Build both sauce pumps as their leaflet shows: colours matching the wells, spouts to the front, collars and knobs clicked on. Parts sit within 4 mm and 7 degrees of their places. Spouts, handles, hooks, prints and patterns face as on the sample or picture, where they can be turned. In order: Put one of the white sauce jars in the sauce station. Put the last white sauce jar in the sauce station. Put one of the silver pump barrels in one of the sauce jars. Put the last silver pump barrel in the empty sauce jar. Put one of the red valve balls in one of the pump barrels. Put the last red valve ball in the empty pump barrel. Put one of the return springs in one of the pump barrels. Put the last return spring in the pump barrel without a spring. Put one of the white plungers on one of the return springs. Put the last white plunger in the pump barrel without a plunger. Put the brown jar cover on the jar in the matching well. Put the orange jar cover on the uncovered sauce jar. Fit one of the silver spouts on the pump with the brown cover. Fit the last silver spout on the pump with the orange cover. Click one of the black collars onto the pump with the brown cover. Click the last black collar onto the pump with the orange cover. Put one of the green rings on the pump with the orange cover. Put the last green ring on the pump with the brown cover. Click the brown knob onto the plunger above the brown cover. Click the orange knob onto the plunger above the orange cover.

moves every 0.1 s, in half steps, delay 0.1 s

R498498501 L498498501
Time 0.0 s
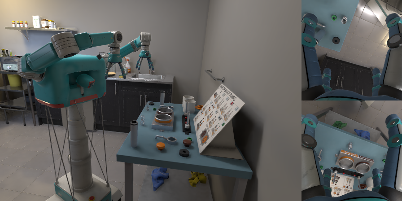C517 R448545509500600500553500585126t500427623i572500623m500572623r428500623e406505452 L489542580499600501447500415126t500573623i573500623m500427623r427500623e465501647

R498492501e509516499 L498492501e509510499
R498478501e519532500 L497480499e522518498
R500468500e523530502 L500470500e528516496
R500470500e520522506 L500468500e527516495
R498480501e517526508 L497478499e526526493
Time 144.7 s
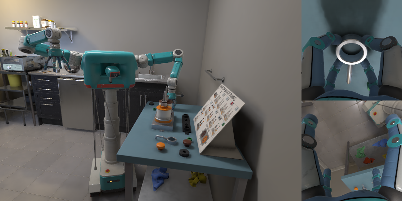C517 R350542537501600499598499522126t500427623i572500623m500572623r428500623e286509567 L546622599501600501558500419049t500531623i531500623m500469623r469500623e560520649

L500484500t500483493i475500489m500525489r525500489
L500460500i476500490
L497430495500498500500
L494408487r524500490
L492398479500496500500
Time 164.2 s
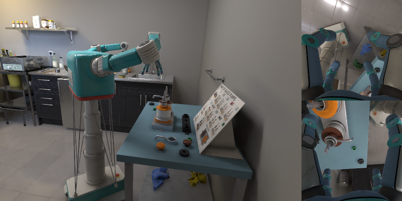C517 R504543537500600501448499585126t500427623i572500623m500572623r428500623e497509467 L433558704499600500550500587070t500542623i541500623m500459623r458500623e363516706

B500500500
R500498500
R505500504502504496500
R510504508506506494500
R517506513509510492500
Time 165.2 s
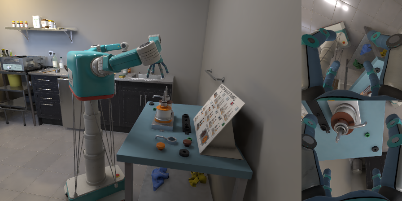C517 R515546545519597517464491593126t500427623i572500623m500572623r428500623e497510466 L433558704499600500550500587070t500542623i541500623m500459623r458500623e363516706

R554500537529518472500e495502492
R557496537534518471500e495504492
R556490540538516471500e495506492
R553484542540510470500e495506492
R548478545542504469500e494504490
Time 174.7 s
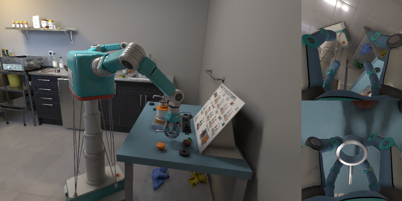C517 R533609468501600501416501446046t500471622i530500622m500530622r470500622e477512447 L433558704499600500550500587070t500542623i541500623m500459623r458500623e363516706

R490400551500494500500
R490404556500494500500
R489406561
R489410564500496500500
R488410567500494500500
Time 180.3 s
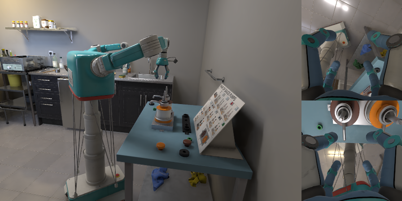C517 R518552550501600500422501438065t500461623i539500623m500539623r461500623e502502479 L433558704499600500550500587070t500542623i541500623m500459623r458500623e363516706

R482544592
R483548589e529510583
R483552589
R484556586
R484560583
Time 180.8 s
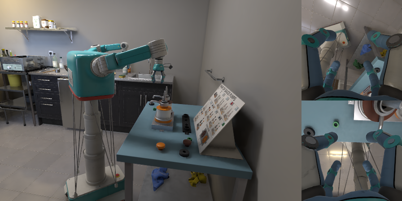C517 R514568578501600500422501438065t500461623i539500623m500539623r461500623e510507503 L433558704499600500549500587070t500542623i541500623m500459623r458500623e363516706

R485562581
R485562578
R485566578
R484566576
R486570575
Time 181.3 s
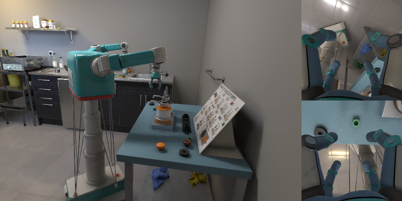C517 R510584597501600500422500438065t500461623i539500623m500539623r461500623e511517526 L433558704499600500549500587070t500542623i541500623m500459623r458500623e363516706

R488570574
R486572571
R485572569
R488574567
R489574561
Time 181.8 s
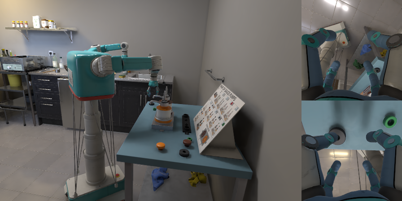C517 R507605617501600500422500438065t500461623i539500623m500539623r461500623e505532547 L433558704499600500549500587070t500542623i541500623m500459623r458500623e363516706

R490562544
R493544526
R498522511
hold
R499496498500500500500
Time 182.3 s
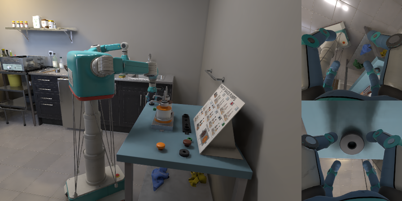C517 R506616624501600500422500438065t500461623i539500623m500539623r461500623e499540555 L433558704499600500550500587070t500542623i541500623m500459623r458500623e363516706

hold
R499498498
R499514498
R496530498501500502500
R496532498
R497526499
R499514498
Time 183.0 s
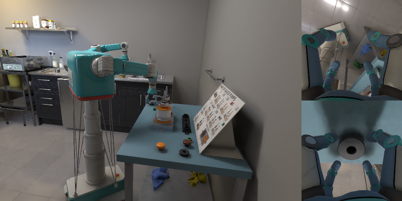C517 R506623624500600500422500438065t500461623i539500623m500539623r461500623e498544556 L433558704499600500550500587070t500542623i541500623m500459623r458500623e363516706

hold
hold
hold
Rt500504500i495500500m500495500r505500500
hold
Rt500505500m500495500
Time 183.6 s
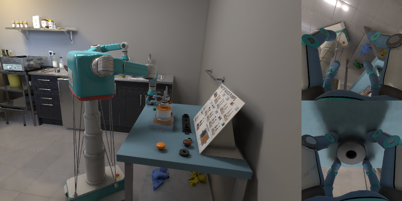C517 R506623624500600500422500438060t500464623i537500623m500537623r464500623e498545556 L433558704499600500550500587070t500542623i541500623m500459623r458500623e363516706

Rt500504500i495500500m500495500r505500500
Rt500504500i496500500m500495500r505500500
Rt500504500i495500500m500495500
Rt500504500i496500500m500495500r505500500
Rt500504500i496500500m500495500r504500500
Rt500499500i496500500m500498500r505500500
Rt500507498i490500497m500489497r510500497
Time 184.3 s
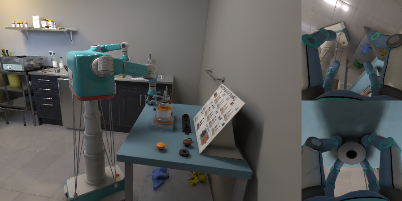C517 R506623624500600500422500438047t500470623i530500623m500529624r470500623e498545556 L433558704499600500550500587070t500542623i541500623m500459623r458500623e363516706

Rt500523490i468500484m500467483r532500484
Rt500536478i454500465m500454464r546500464
R500484496t500538473i452500458m500451456r549500457
R502458492m500452457r548500458
R507434477t500537474i453500459
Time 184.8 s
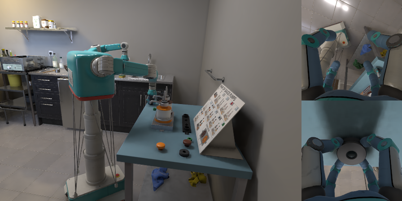C517 R506620623500600500422500438041t500473622i527500622m500527622r473500622e500542554 L433558704499600500550500587070t500542623i541500623m500459623r458500623e363516706

R512418455t500536475
R517412437i453500460e542430431
R519412429
R521416425
R523420424
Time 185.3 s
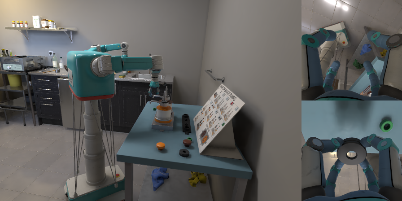C517 R512595605500600501422501438041t500473622i527500622m500527622r473500622e510525536 L433558704499600500549500587070t500542623i541500623m500459623r458500623e363516706

R523424421
R523422421
R522424420
R522426420
R523428417
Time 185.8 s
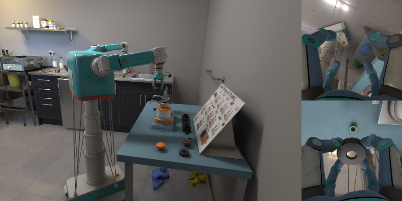C517 R518577585500600501422501438041t500473622i527500622m500527622r473500622e512513513 L433558704499600500550501587070t500542623i541500623m500459623r458500623e363516706

R525430416
R526430415
R525432413
R525436413
R525442413
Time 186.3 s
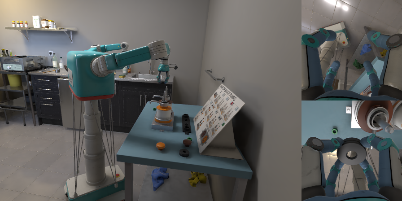C517 R525559562500600501422501438041t500473622i527500622m500527622r473500622e507506491 L433558704499600500550500587070t500542623i541500623m500459623r458500623e363516706

R521458425
R516480447
R508496471
R502500489
hold
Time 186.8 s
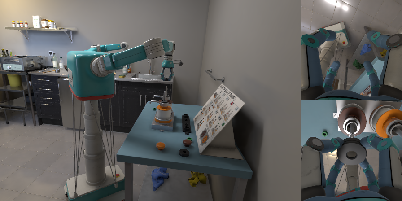C517 R529554549500600500422500438041t500473622i527500622m500527622r473500622e503505481 L433558704499600500550500587070t500542623i541500623m500459623r458500623e363516706

hold
R500522500e501500502
R502542499
R502542499
R501536497
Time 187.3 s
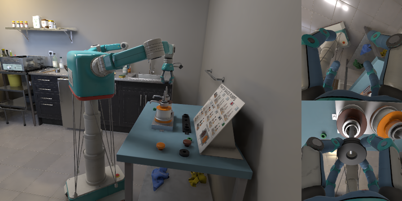C517 R530561549500600500422500438041t500473622i527500622m500527622r473500622e504506481 L433558704499600500550500587070t500542623i541500623m500459623r458500623e363516706

R499528498
R497524499
R498522501
R499524498
R499526498
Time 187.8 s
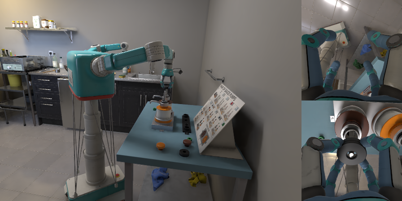C517 R530569549500600500422500438041t500473622i527500622m500527622r473500622e505509481 L433558704499600500550500587070t500542623i541500623m500459623r458500623e363516706

R499530498
R497538499
R497544499
R499538498
R499524498
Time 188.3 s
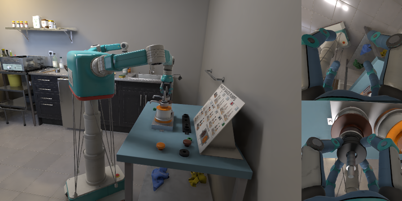C517 R530580549500600500422500438041t500473622i527500622m500527622r473500622e506513481 L433558704499600500550500587070t500542623i541500623m500459623r458500623e363516706

R499520498
R497518499
R499518498
R499526498
R500534496
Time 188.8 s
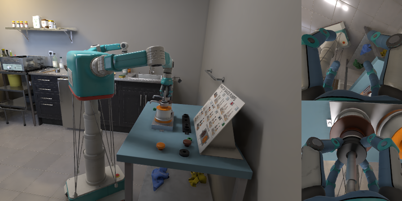C517 R530583550501600501422501438041t500473622i527500621m500527622r473500622e507515482 L432558704499600500550500587070t500542623i541500623m500459623r458500623e363516706

R500540496498500501500
hold
Rm500453460r547500461
hold
R498538494
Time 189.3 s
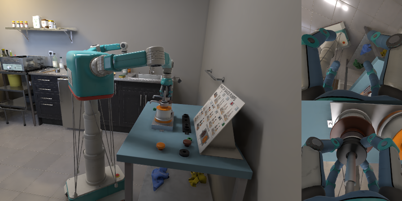C517 R530583550502600501422502438041t500473621i527500621m500527621r473500621e507515482 L432558704499600500550500587070t500542623i541500623m500459623r458500623e363516706

hold
R498536494
R498522494
R500508496
R500494496
R498484497
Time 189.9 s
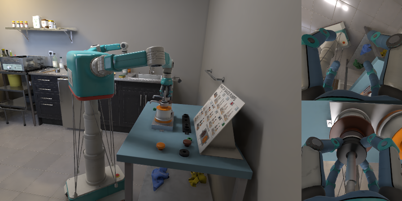C517 R530583550501600501422501438041t500473621i527500621m500527621r473500621e507515481 L433558704499600500550500587070t500542623i541500623m500459623r458500623e363516706

R499482498
Rm500452459r547500459
hold
hold
hold
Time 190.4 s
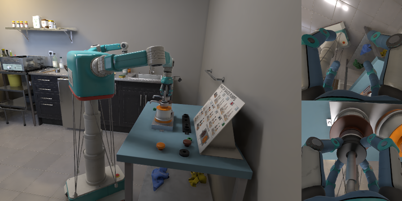C517 R530581549500600500422500438041t500473621i527500621m500527622r473500622e507514481 L433558704499600500550500587070t500542623i541500623m500459623r458500623e363516706

hold
R496504498
R496510498e500496504
R496508498e499494503
Re500500500
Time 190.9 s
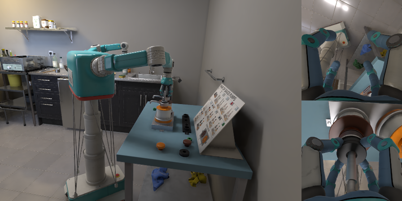C517 R530583549500600500422500438041t500473621i527500621m500527622r473500622e506513482 L433558704499600500550500587070t500542623i541500623m500459623r458500623e363516706

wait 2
R499498498t500529483i460500473m500459472r540500472
Rt500511496i484500494m500483494r517500494
Rt500499500i500500501m500500501r500500501
Rt500498500i501500500m500502500r499500500
R500498500t500497500i502500500m500502500r498500500
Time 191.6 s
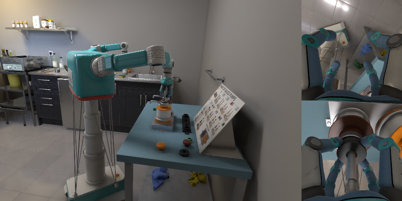C517 R529583549500600500422500438047t500470622i530500623m500529623r470500623e506514481 L433558704499600500550500587070t500542623i541500623m500459623r458500623e363516706

Rt500497500i503500500m500503500r497500500
Rt500491501i510500500m500510500r490500500
R497498499t500493501m500510500r490500500
Rt500494501r493500500
Rm500503500
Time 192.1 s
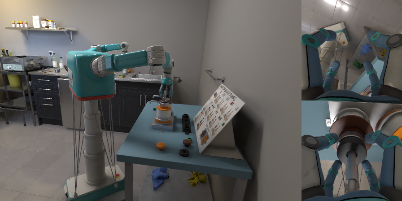C517 R529583549500600500422500438064t500462623i539500622m500539623r461500623e506514482 L433558704499600500550500587070t500542623i541500623m500459623r458500623e363516706

R499492498
R499472498
R499446498i500500501
R498420494
R500402486
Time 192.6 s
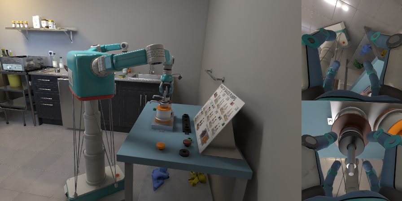C517 R530570548500600500422501438066t500460623i540500623m500539623r461500623e505510480 L433558704499600500550500587070t500542623i541500623m500459623r458500623e363516706

R502400470
R505408452
R508428431
R511448413
R511474401
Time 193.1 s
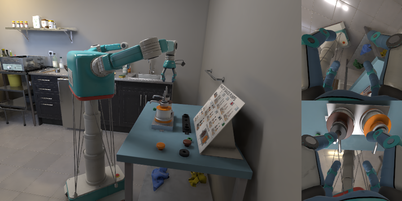C517 R532551534500600500422501438066t500460623i540500623m500539623r461500623e497504469 L433558704499600500550500587070t500542623i541500623m500459623r458500623e363516706

R512496395
R513514397
R512526400
R513534402
R512540403
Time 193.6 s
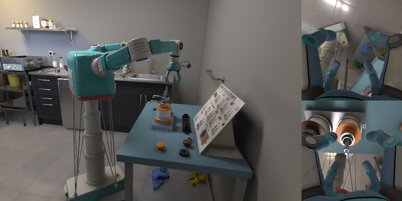C517 R535556506500600500422500438066t500460623i540500623m500539623r461500623e484507454 L433558704499600500550500587070t500542623i541500623m500459623r458500623e363516706

R511544405
R513548409
R513552412
R511554413
R511558413
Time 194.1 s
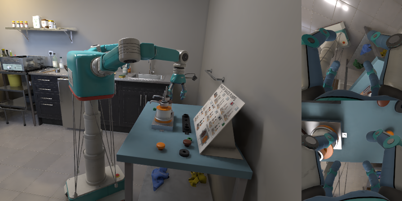C517 R539570481500600500422500438066t500460623i540500623m500539623r461500623e475508447 L433558704499600500550500587070t500542623i541500623m500459623r458500623e363516706

R510560415
R510562415
R510562418499500498500
R511566420
R511568424
